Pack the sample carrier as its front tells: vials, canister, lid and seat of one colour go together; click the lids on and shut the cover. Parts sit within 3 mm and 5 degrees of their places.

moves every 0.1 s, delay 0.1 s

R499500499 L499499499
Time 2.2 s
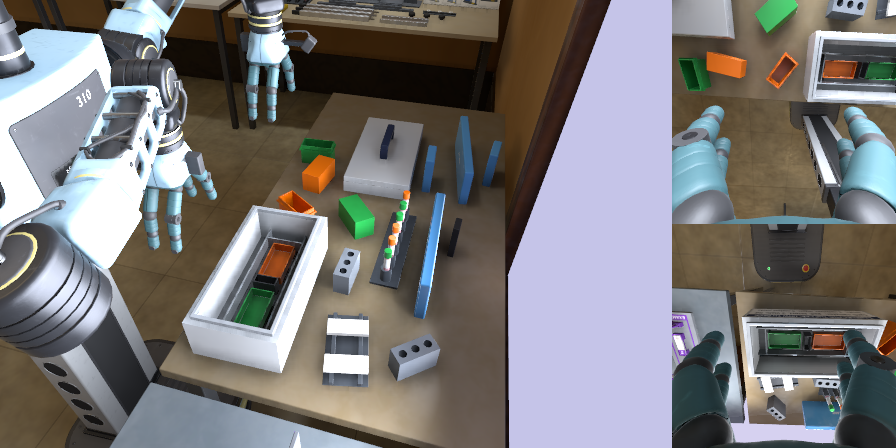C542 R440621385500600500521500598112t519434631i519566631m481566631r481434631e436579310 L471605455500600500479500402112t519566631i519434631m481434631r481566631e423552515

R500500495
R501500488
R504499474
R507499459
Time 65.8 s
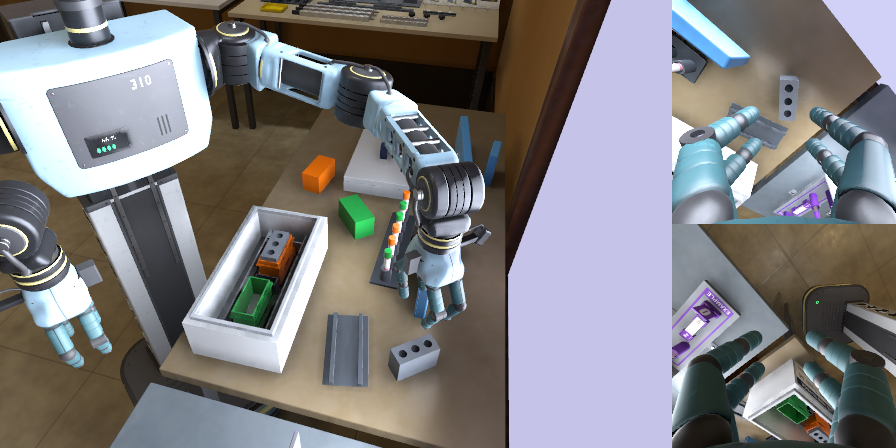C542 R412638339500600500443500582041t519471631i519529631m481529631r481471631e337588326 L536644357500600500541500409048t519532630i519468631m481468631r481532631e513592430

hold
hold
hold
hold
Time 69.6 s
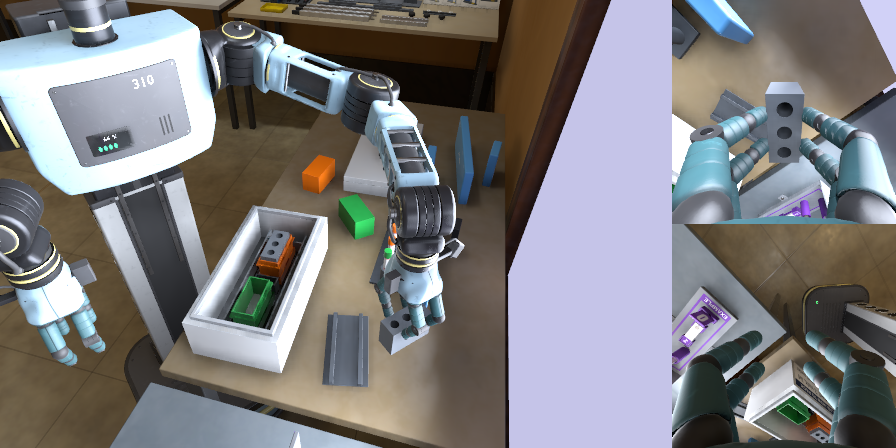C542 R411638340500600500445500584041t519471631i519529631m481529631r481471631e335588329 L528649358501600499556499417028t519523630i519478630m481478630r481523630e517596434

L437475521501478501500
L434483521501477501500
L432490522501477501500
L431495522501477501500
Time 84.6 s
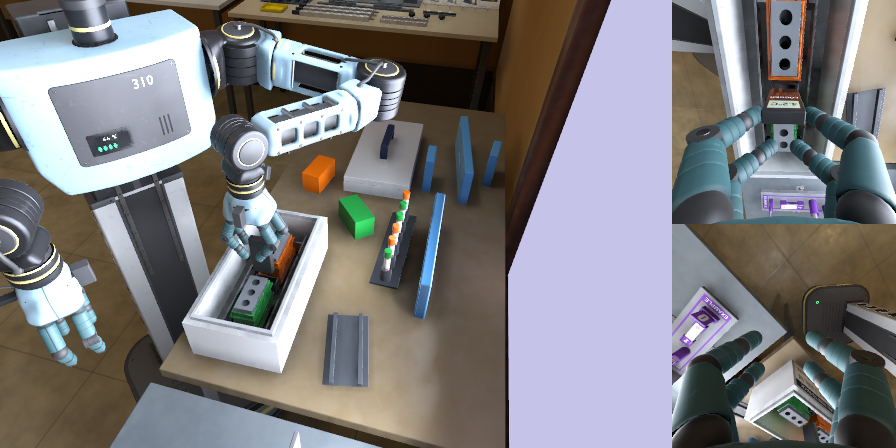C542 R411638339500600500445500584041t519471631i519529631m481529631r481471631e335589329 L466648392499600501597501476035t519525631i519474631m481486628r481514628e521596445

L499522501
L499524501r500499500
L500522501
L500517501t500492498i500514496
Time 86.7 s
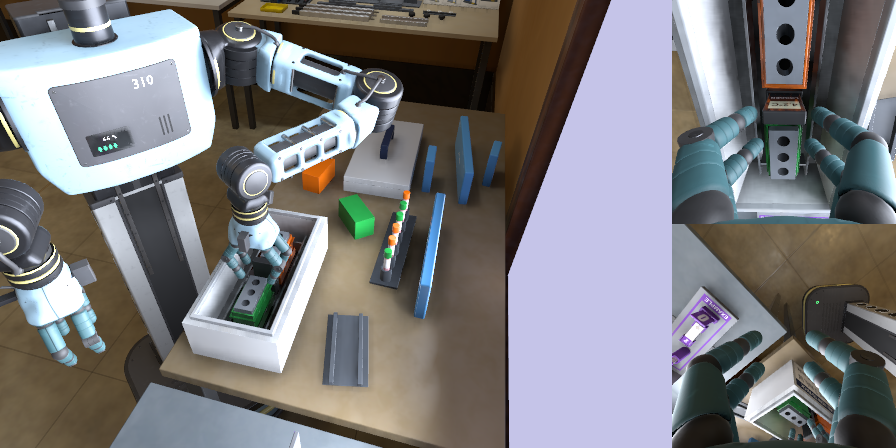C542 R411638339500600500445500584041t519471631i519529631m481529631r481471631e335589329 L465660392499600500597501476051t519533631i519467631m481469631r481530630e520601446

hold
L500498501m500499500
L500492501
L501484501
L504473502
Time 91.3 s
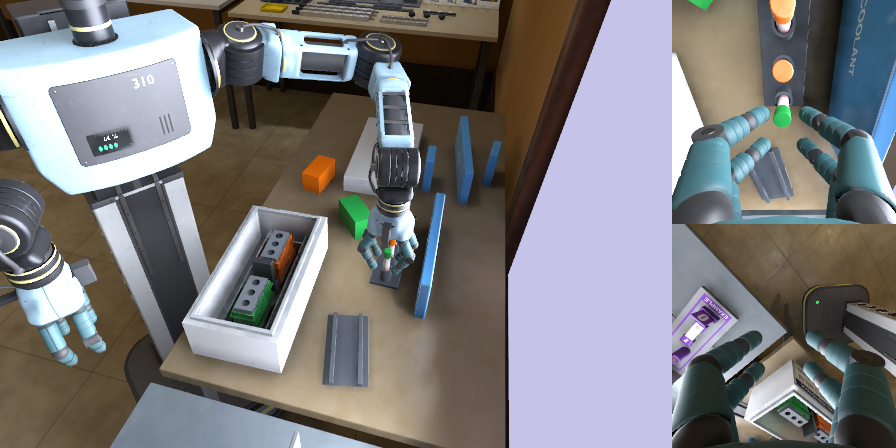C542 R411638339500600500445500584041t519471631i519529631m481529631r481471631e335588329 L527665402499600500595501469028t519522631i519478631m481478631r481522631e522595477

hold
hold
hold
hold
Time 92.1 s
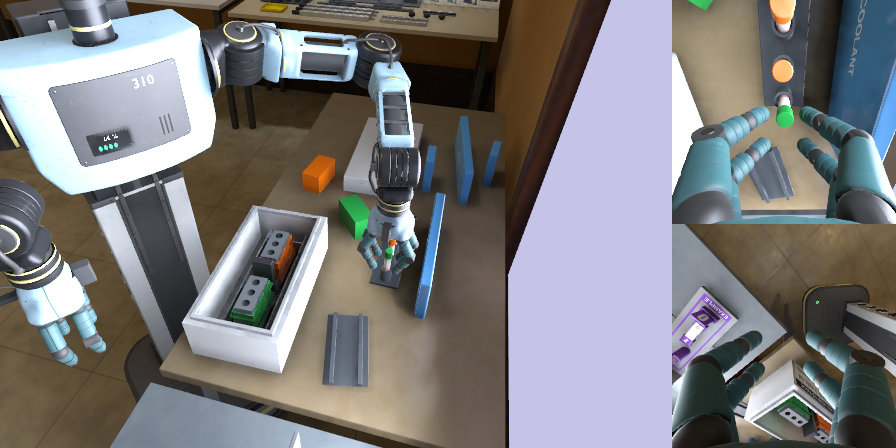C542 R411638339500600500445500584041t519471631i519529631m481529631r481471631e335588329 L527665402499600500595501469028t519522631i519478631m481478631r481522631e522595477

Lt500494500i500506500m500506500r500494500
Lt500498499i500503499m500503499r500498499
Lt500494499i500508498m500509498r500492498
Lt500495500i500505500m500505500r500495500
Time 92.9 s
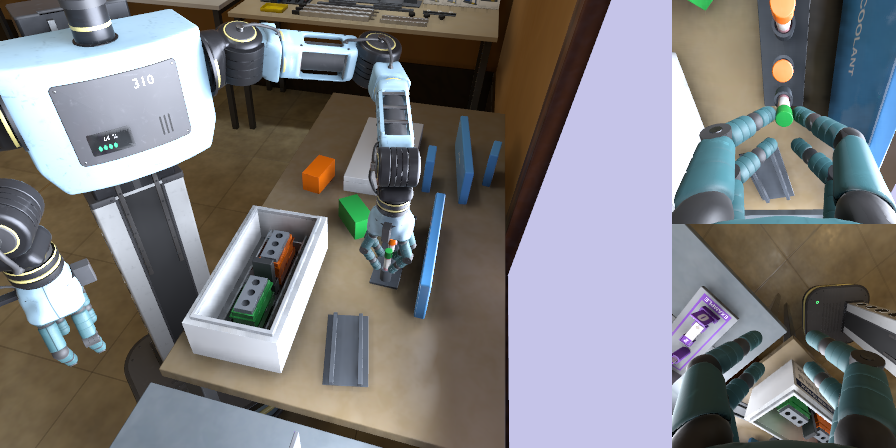C542 R411638339500600500445500584041t519471631i519529631m481529631r481471631e335588329 L527665402499600500595501469014t519515632i519485631m481486631r481515631e522595477

Lt500493497i500512495m500510496r500490496
Lt500490496i500517493m500514494r500487494
L499498500t500491496m500511495
L499492501t500489496i500516493m500508496r500492496
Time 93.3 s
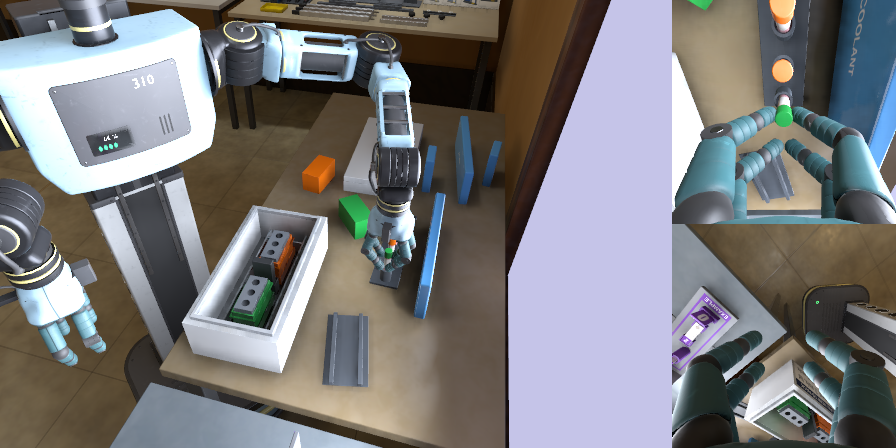C542 R411638339500600500445500584041t519471631i519529631m481529631r481471631e335588329 L527665402499600500595501469011t519513631i519486630m481494628r481507628e522595477

L499484501
L499476501
L498469500t500490496r500492497
L496460499500499500500
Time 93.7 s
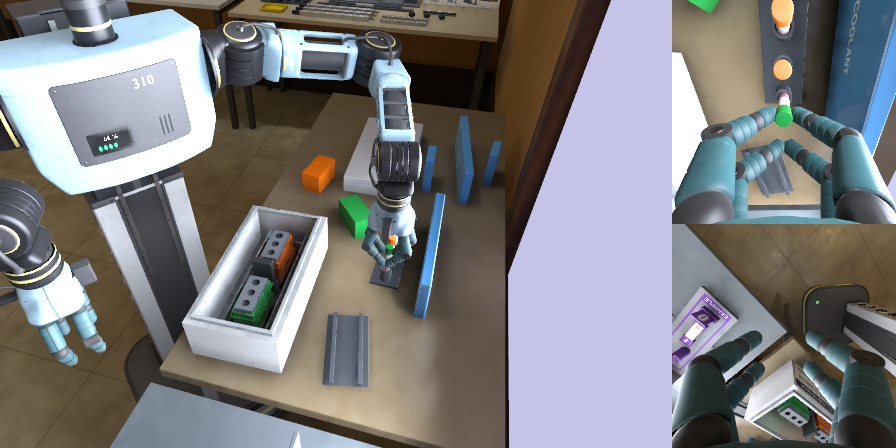C542 R411638339500600500445500584041t519471631i519529631m481529631r481471631e335588329 L527661402499600500595501469010t519513631i519486630m481495628r481507628e522594478

L491452498e502485499
L480448495500499500500e502485495
L468448491500499500500
L455455487500499500500
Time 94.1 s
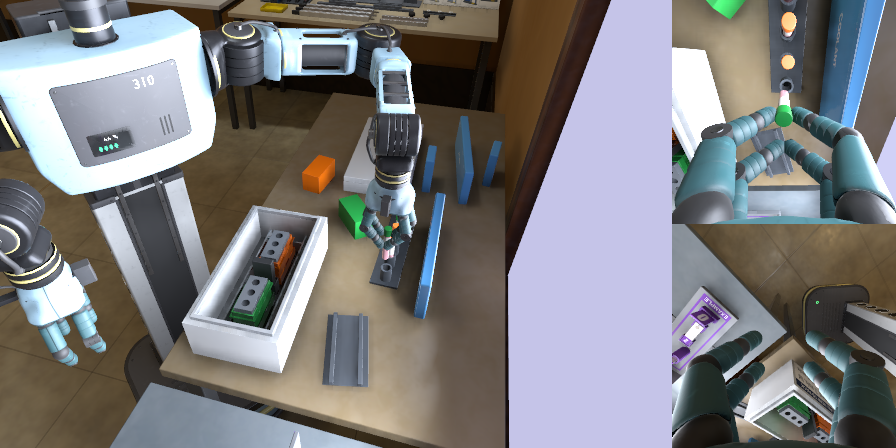C542 R411638340500600500445500584041t519471631i519529631m481529631r481471631e335589329 L525647401500600500596500470010t519513631i519486630m481494628r481506628e522590478

L445465484500498500500
L438476482
L435484481501498500500
L433491480
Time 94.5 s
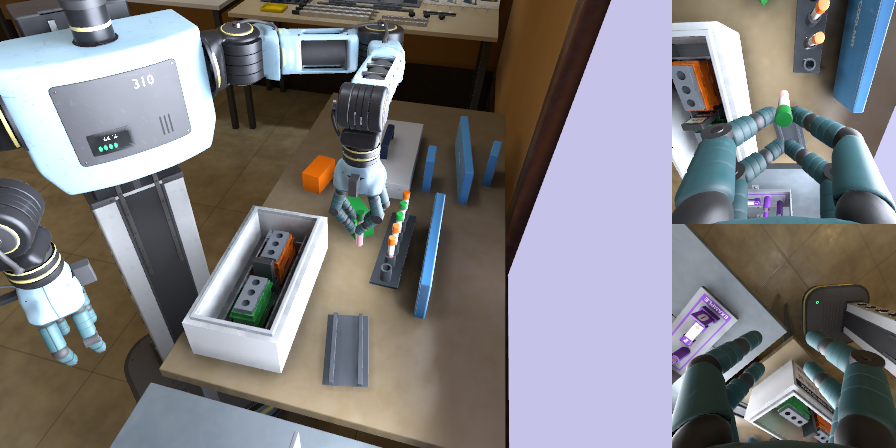C542 R411638339500600500445500584041t519471631i519529631m481529631r481471631e335589329 L509635396500600499596500472010t519513631i519486630m481494628r481506628e523587472

L432496480500498500500
L432500480
L432502480500498501500
L432504481e488499442
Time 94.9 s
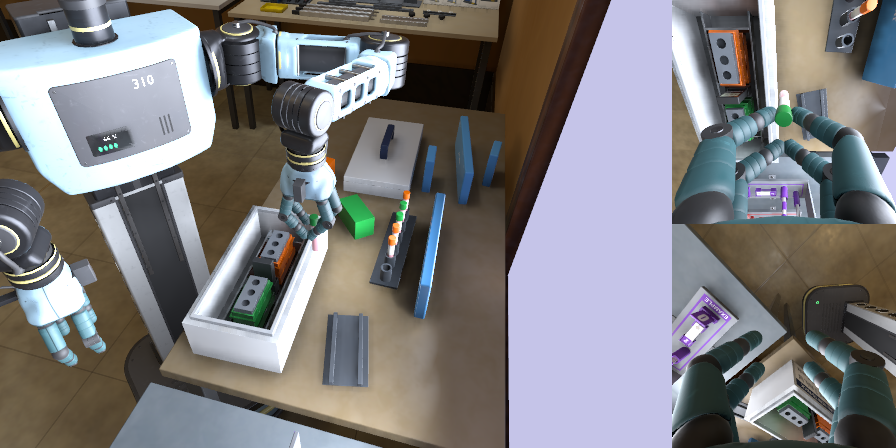C542 R411638339500600500445500584041t519471631i519529631m481529631r481471631e335589329 L488633390501600500597499474010t519513631i519486630m481494628r481506628e524588457

L435506482500498501500e484500443
L448508486
L462510490
L478508495
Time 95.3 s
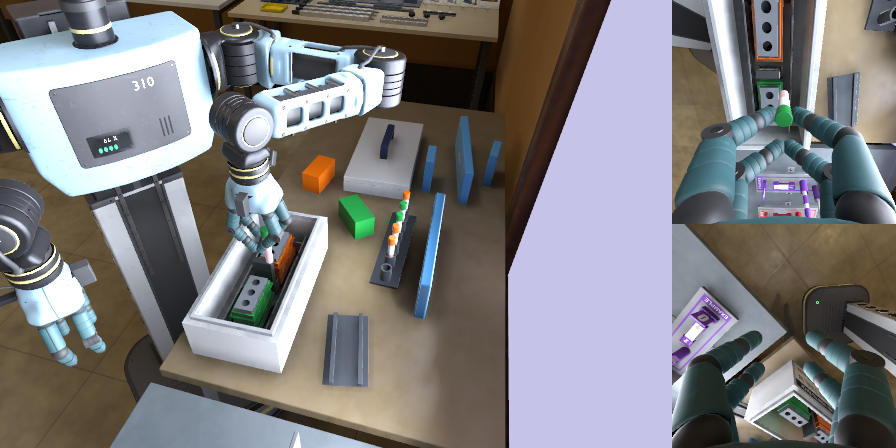C542 R411638339500600500445500584041t519471631i519529631m481529631r481471631e335589329 L468634384501600501597499476010t519513631i519486630m481494628r481506628e519588439

hold
hold
hold
hold
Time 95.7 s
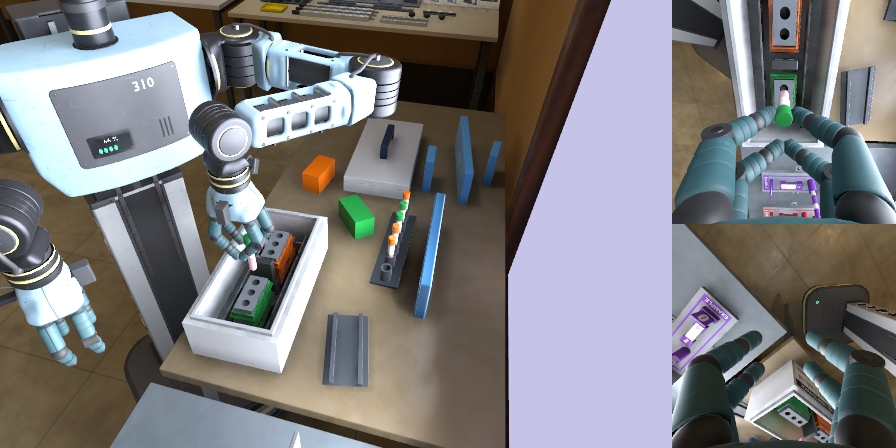C542 R411638339500600500445500584041t519471631i519529631m481529631r481471631e335589329 L463636382500600500597500476010t519513631i519486630m481494628r481506628e518589434

hold
hold
hold
L501500501
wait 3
L500506502
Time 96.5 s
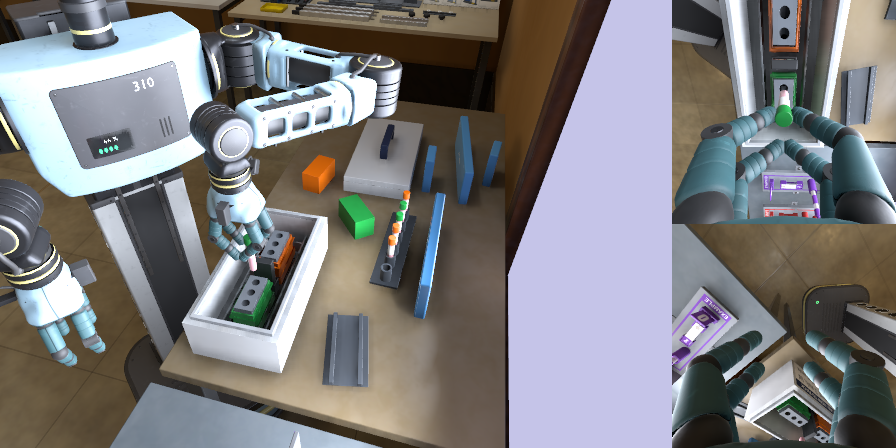C542 R411638339500600500445500584041t519471631i519529631m481529631r481471631e335589329 L463636382500600500597500476010t519513631i519486630m481494628r481506628e518589435

L500513502499501500500
L500520502
L500522502
L500521502
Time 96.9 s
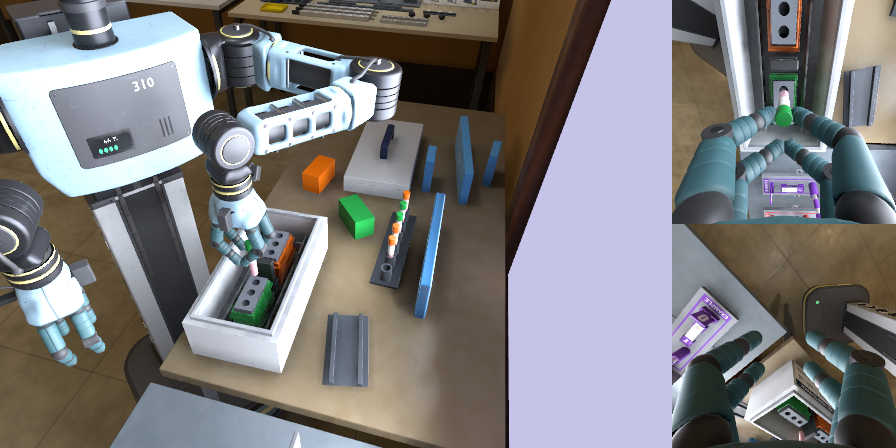C542 R411638339500600500445500584041t519471631i519529631m481529631r481471631e335589329 L463641382500600500597500475010t519513631i519486630m481494628r481506628e518590435

L500518502
L500512501
L500506501
hold
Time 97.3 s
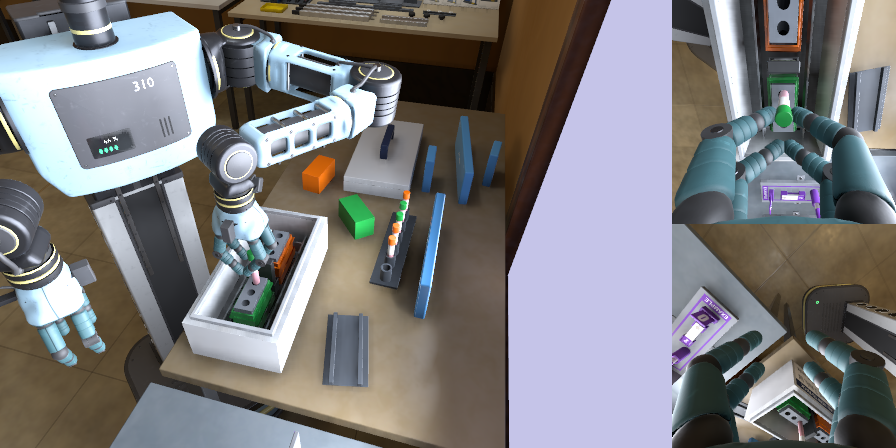C542 R411638339500600500445500584041t519471631i519529631m481529631r481471631e335589329 L463646382500600500597500475010t519513631i519486630m481494628r481506628e518593436

hold
hold
L499509501
L499519500500499501500
L499527500
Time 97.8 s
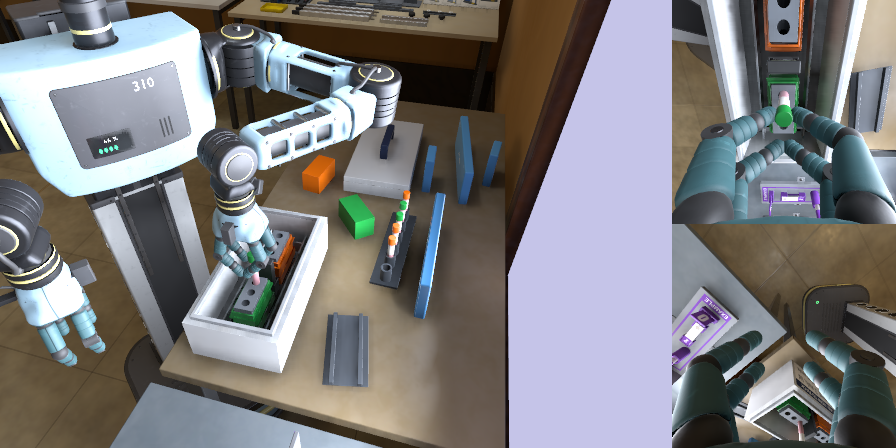C542 R411638339500600500445500584041t519471631i519529631m481529631r481471631e335589329 L463648382500600500597500475010t519513631i519486630m481494628r481506628e518594436

L500530500
L500525501
L500518501
L499510502
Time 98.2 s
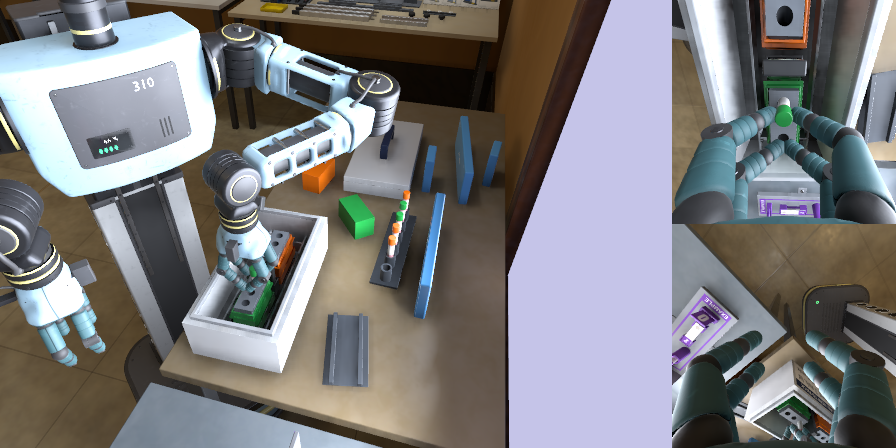C542 R411638339500600500445500584041t519471631i519529631m481529631r481471631e335589329 L463657382499600500597501476010t519513631i519486630m481494628r481506628e517598436

L500505501
hold
hold
hold
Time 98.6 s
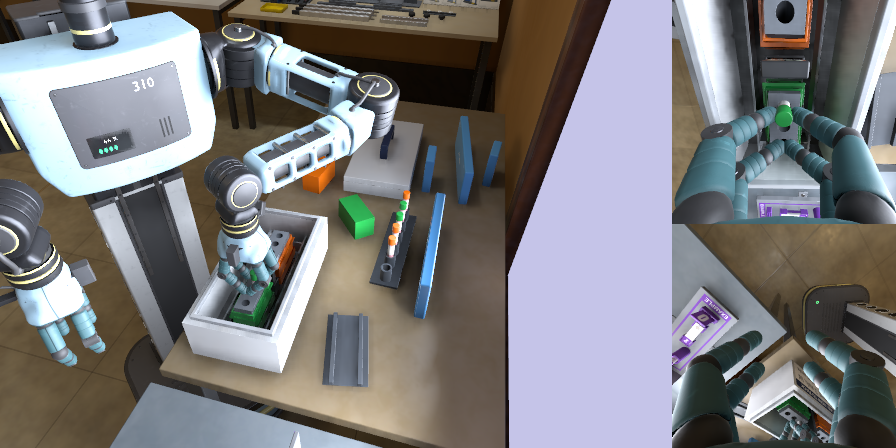C542 R411638339500600500445500584041t519471631i519529631m481529631r481471631e335589329 L463659382499600500597501476010t519513631i519486630m481494628r481506628e517599436

Lt500493497i500513495m500506497r500494497
Lt500498499i500504498m500502499r500498499
Lt500501500i500499500m500499500r500501500
Lt500503500i500497500m500497500r500503500
Lt500505500i500495500m500495500r500505500
Lt500509500i500491500m500489502r500511502
Lt500506500i500494500m500488502r500512502
Lm500490502r500510502
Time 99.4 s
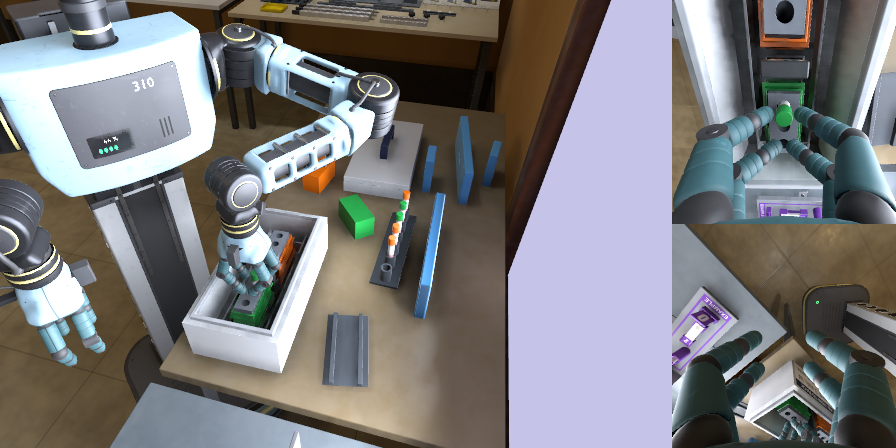C542 R411638339500600500445500584041t519471631i519529631m481529631r481471631e335589329 L463659382499600500597501476021t519519631i519481631m481489628r481511629e517599436

Lm500493501
Lm500496501r500504501
hold
hold
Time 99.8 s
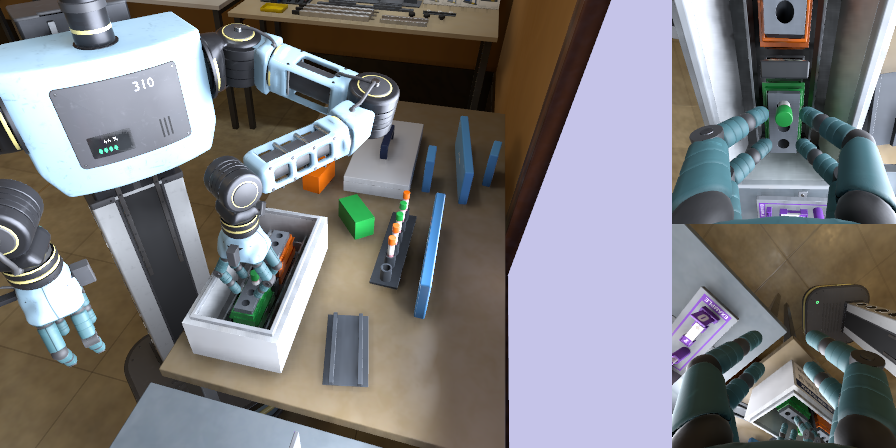C542 R411638339500600500445500584041t519471631i519529631m481529631r481471631e335589329 L463659382499600500597501476028t519522631i519478631m481479630r481521631e517599436

L499498501
L499492501
L500483502
L505472505500502500500m500499500
L512465510500505500500
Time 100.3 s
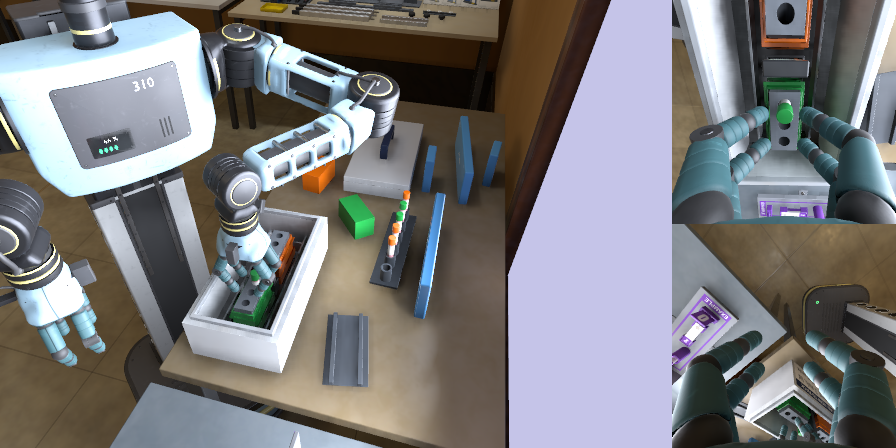C542 R411638339500600500445500584041t519471631i519529631m481529631r481471631e335589329 L463657382499600500597501476028t519522631i519478631m481478631r481522631e517598436

L525469520500511500500
L537478529500517500500
L545488535500521500500
L548495538501524500500
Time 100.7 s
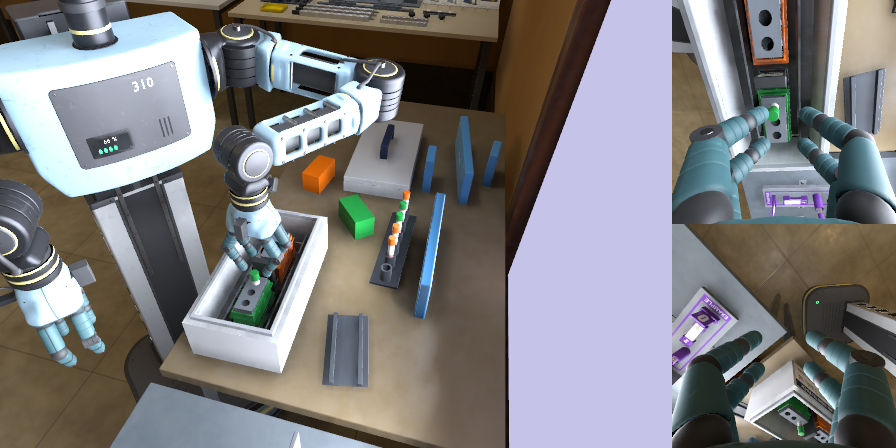C542 R411638339500600500445500584041t519471631i519529631m481529631r481471631e335589329 L469647387499600499594501467028t519522631i519477631m481477631r481522631e521594444

L549498538501524499500
L549500538501525499500
L548500538500525499500
L548500538500525499500
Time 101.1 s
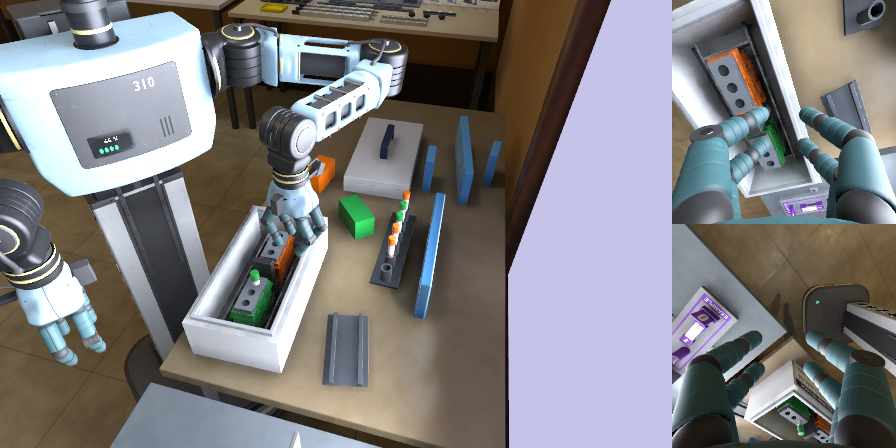C542 R411638339500600500445500584041t519471631i519529631m481529631r481471631e335589329 L485646398499600499582501443028t519522631i519477631m481477631r481522631e524592465

L548500539501525499500
L549500539501525499500
L549500538501525499500
L549500538500525499500
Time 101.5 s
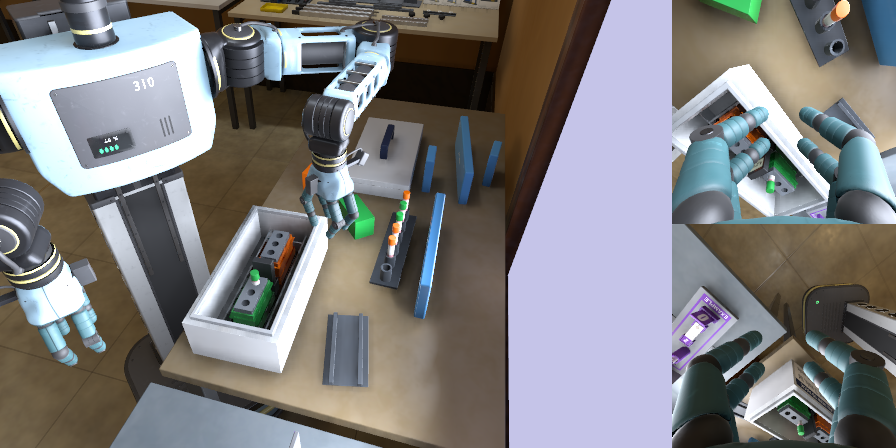C542 R411638340500600500445500584041t519471631i519529631m481529631r481471631e335589329 L501646410499600500564500423028t519522631i519477631m481477631r481522631e520590484

L548501538500525499500
L548502538500524499500
L549504538500524499500
L548505537500522499500
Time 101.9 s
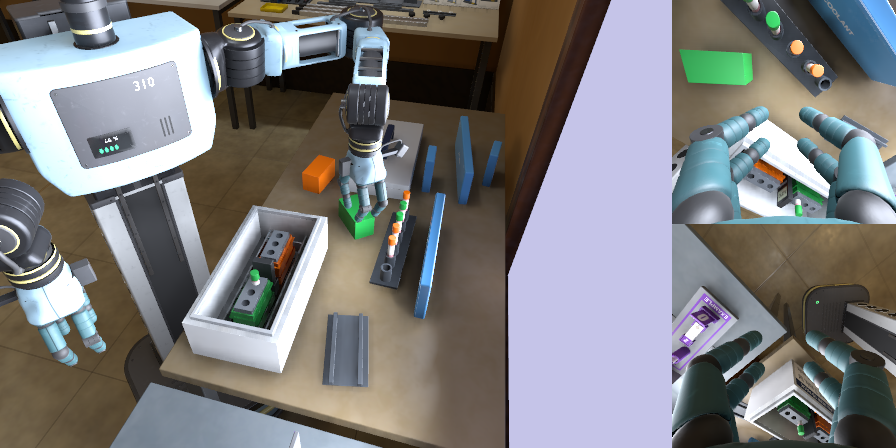C542 R411638340500600500445500584041t519471631i519529631m481529631r481471631e335589329 L516646422499600500541500409028t519522631i519477631m481477631r481522631e514587499

L541507532501517499500
L530508525
L518507515
hold
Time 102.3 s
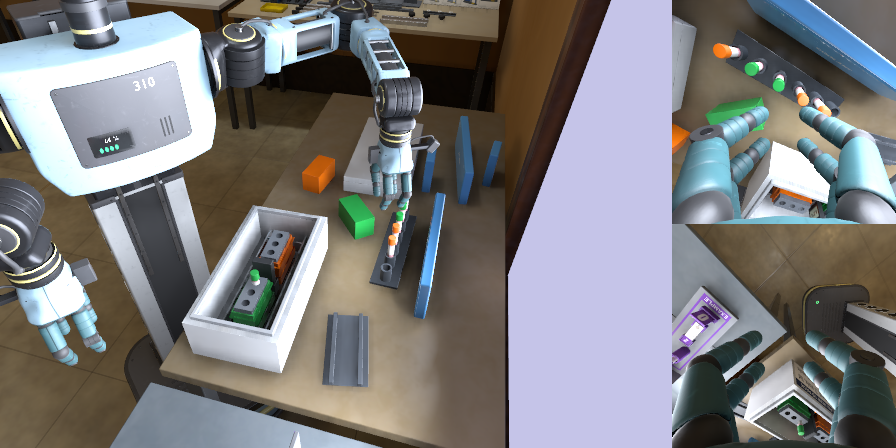C542 R411638340500600500445500584041t519471631i519529631m481529631r481471631e335589329 L530649433499600500522500402029t519522631i519477631m481477631r481522631e509585506

L502501503500501500500
hold
hold
hold
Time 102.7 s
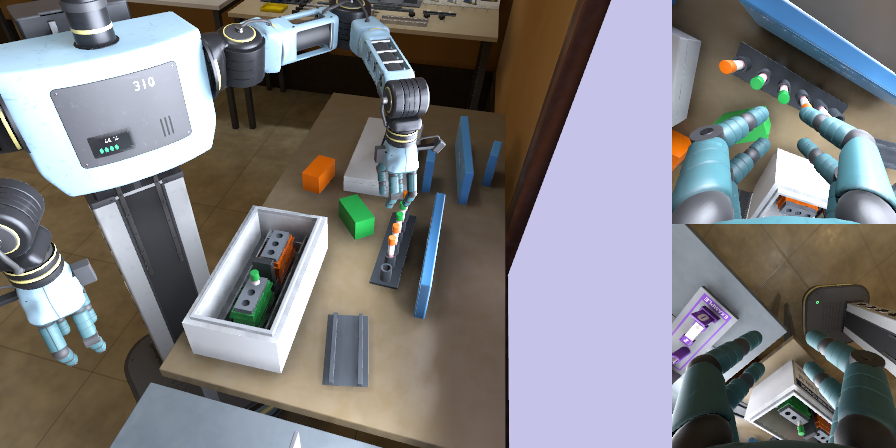C542 R411638339500600500445500584041t519471631i519529631m481529631r481471631e335589329 L533650434499600500520500402029t519522631i519477631m481477631r481522631e509585506

L499504500
L499509500
L498519500500500499500
L498527500
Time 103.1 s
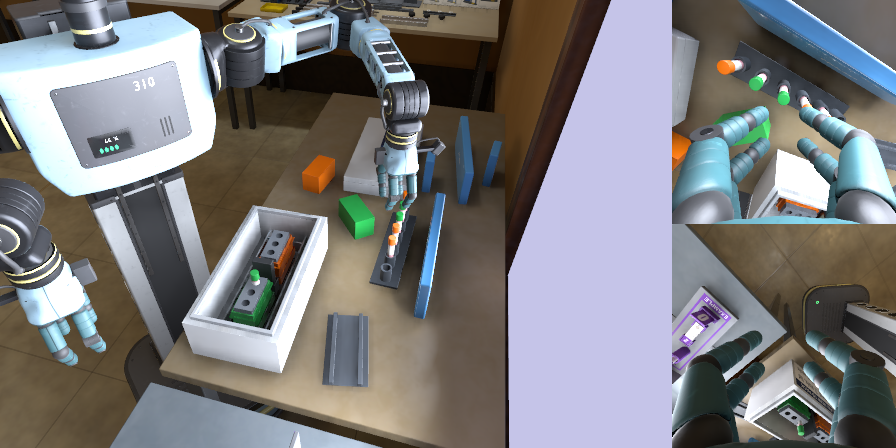C542 R411638340500600500445500584041t519471631i519529631m481529631r481471631e335589329 L533651434499600500520500402029t519522631i519477631m481477631r481522631e509585506

L498530500
L498530500
L499524500
L499518501
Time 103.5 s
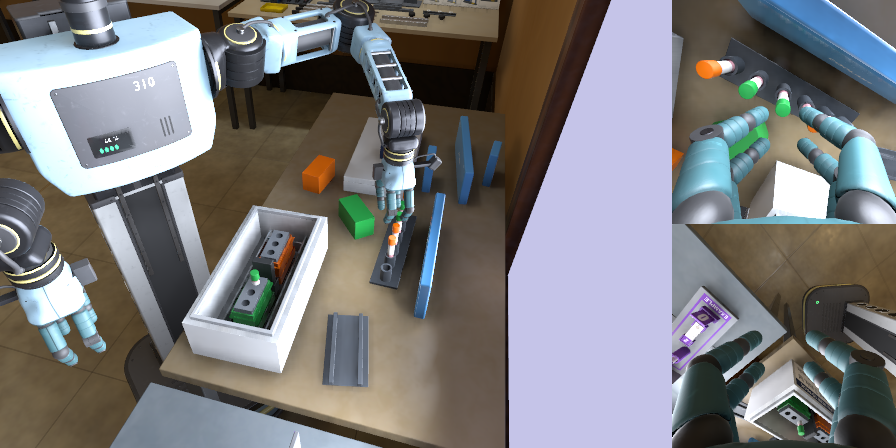C542 R411638340500600500445500584041t519471631i519529631m481529631r481471631e335589329 L532661434500600500520500402029t519522631i519477631m481477631r481522631e510586505

L499510501
hold
hold
hold
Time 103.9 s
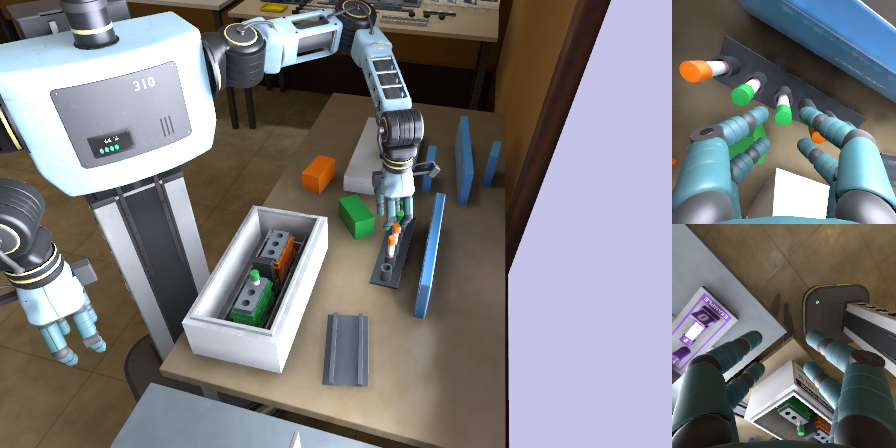C542 R411638340500600500445500584041t519471631i519529631m481529631r481471631e335589329 L532665434500600500520500402029t519522631i519477631m481477631r481522631e510587504

L499500501
hold
Lt500495500i500505500m500505500r500494500
Lt500498500i500501500m500502500r500498500
L499499500t500496499i500507498m500507498r500493498
Lt500496500i500504500m500504500r500495500
hold
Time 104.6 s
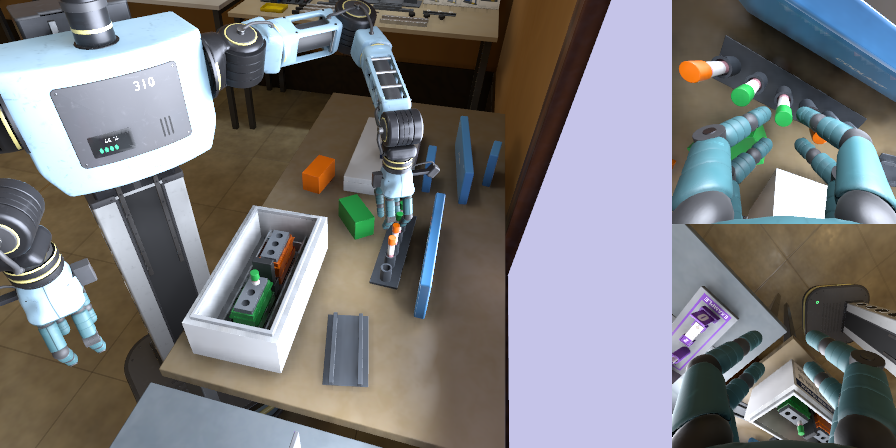C542 R411638340500600500445500584041t519471631i519529631m481529631r481471631e335589329 L532665434500600500520500402023t519519631i519480630m481480631r481519631e510587504

Lt500497501i500502501m500502501r500497501
Lt500496501i500503501m500503501r500496501
Lt500496500i500504500m500504500r500497500
Li500504500m500504500
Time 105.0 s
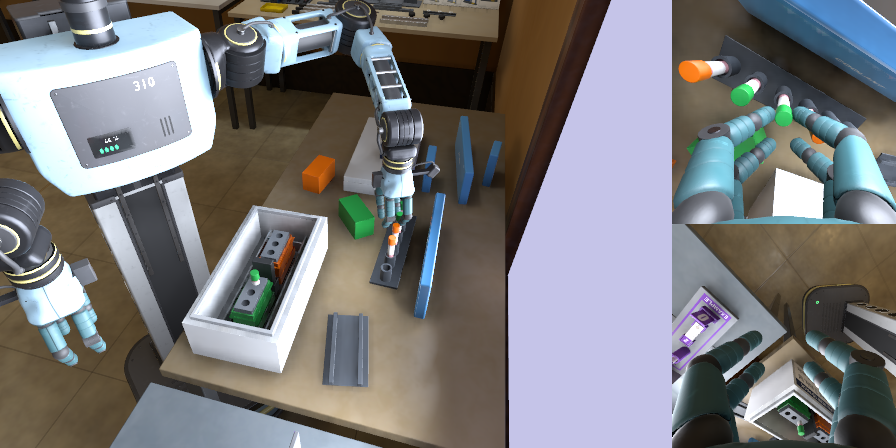C542 R411638340500600500445500584041t519471631i519529631m481529631r481471631e335589329 L532665434500600500520500402015t519515631i519484631m481484631r481514631e510587504

Lt500496498i500506498m500505498r500495498
Lt500493496i500512495m500510495r500489495
Lt500490495i500516492m500513493r500485493
L499498501i500516493m500511495
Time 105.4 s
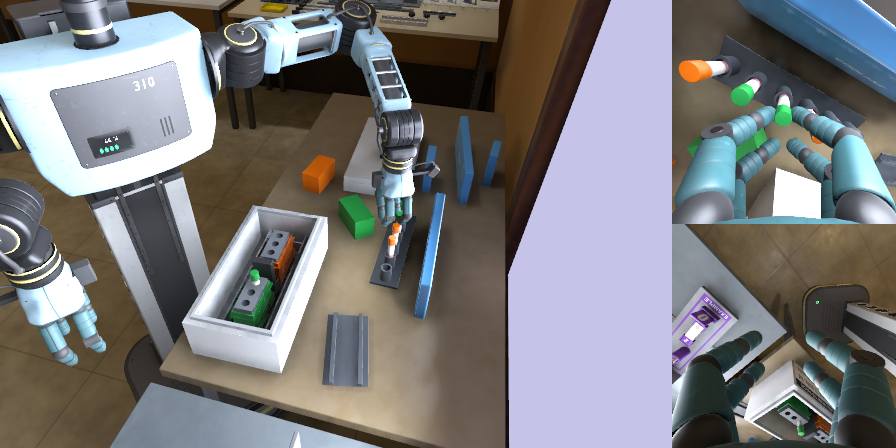C542 R411638340500600500445500584041t519471631i519529631m481529631r481471631e335589329 L532665434500600500520500402012t519513631i519485631m481490629r481509630e510587504

L499492500t500490497
L499484500
L499476500
L498469500499499500500
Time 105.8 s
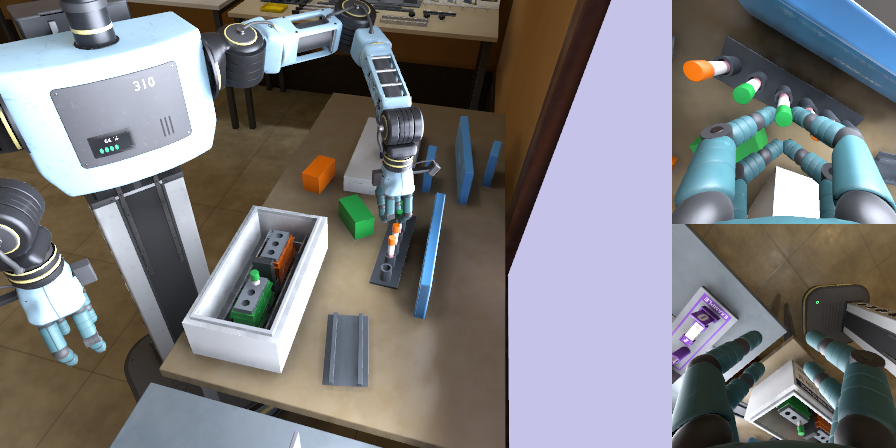C542 R411638340500600500445500584041t519471631i519529631m481529631r481471631e335589329 L532663434500600500520500402010t519513631i519486630m481493628r481505628e510586504

L495459498500497500500
L491450494500495500500
L482446487500490500500
L471448478500486500500
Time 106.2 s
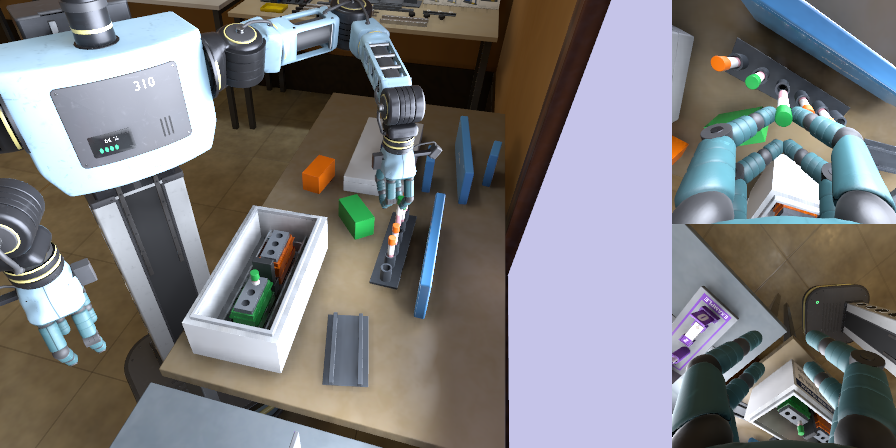C542 R411638340500600500445500584041t519471631i519529631m481529631r481471631e335589329 L531651433500600500522500403010t519513631i519486630m481493628r481505628e509585506

L460457470500483500500
L453466464500481500500
L448477460500481501500
L445485457500480501500
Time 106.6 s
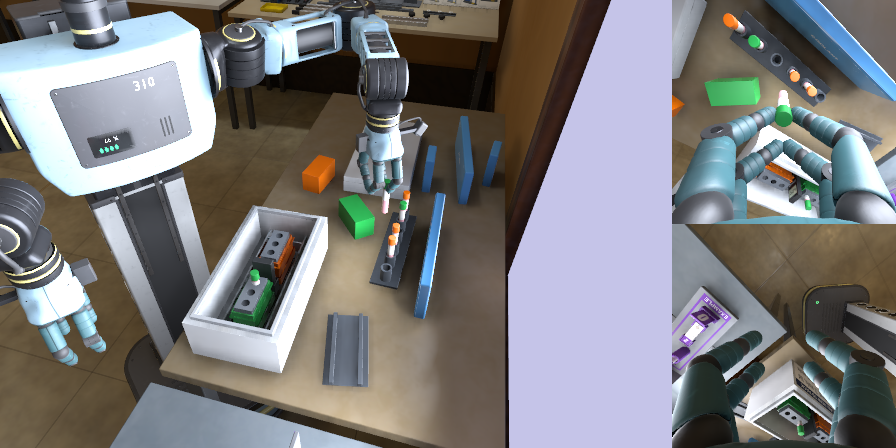C542 R411638340500600500445500584041t519471631i519529631m481529631r481471631e335589329 L521636425501600499538499408010t519513631i519486630m481493628r481505628e512586501

L444492456500480501500e526508445
L443496456500480500500e523505438
L443498457500481500500e519505435
L443499457500481500500
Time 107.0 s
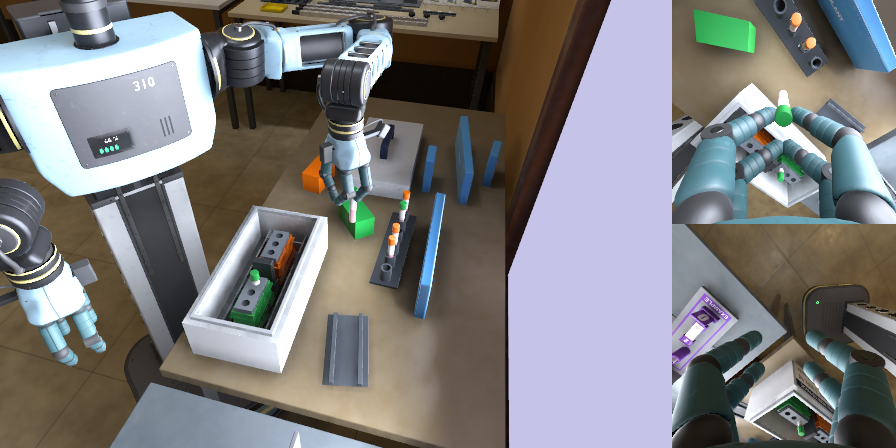C542 R411638339500600500445500584041t519471631i519529631m481529631r481471631e336589329 L504633411501600500558499418010t519513631i519486630m481493628r481505628e520588485

L443500456499481501500
L443500456499481501500
L443501456499481501500
L443503456499481500500
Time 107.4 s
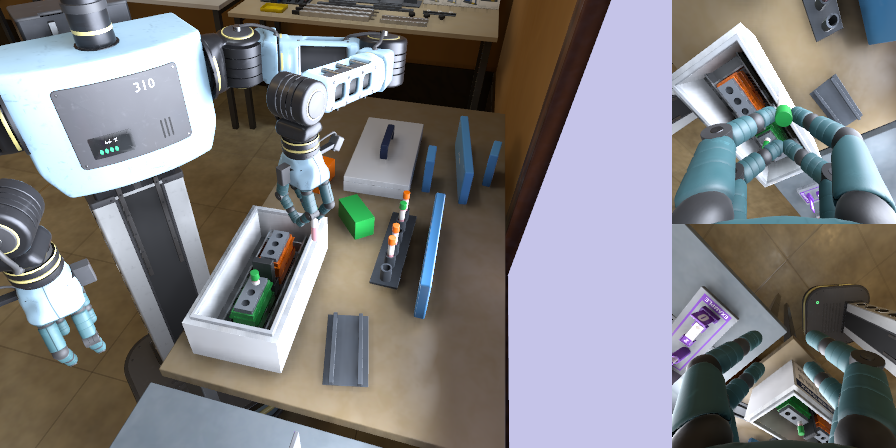C542 R411638339500600500445500584041t519471631i519529631m481529631r481471631e335590329 L486633397501600500573499432010t519513631i519486630m481493628r481505628e524590462

L443504457499482500500
L445506459499484500500
L455508467499489501500
L468509476499493501500
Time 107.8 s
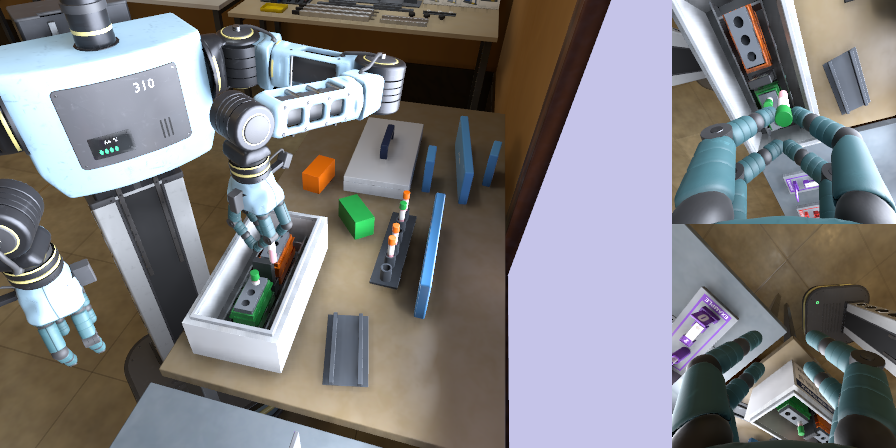C542 R411638339500600500445500584041t519471631i519529631m481529631r481471631e335590329 L469634383502600501585499448010t519513631i519486630m481493628r481505628e519591438

L481508487
hold
hold
hold
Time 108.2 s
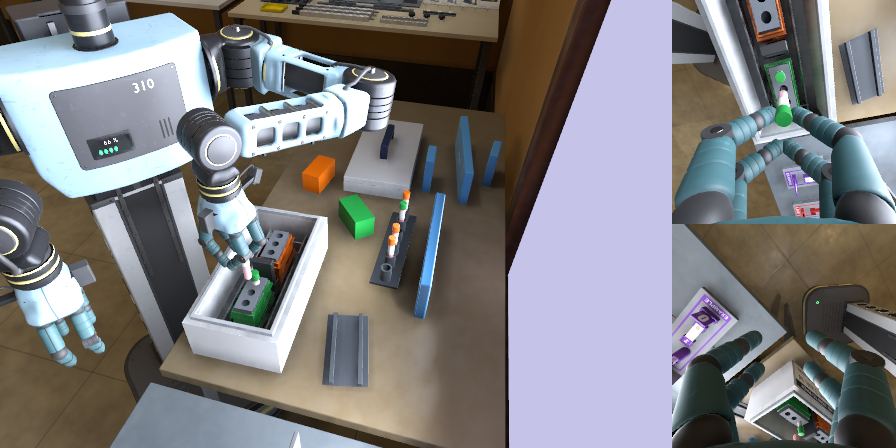C542 R411638339500600500445500584041t519471631i519529631m481529631r481471631e335590329 L460636377501600501588499453010t519513631i519486630m481493628r481505628e514592429

hold
L501507500499501500500
L501514501
L501520501498501500500
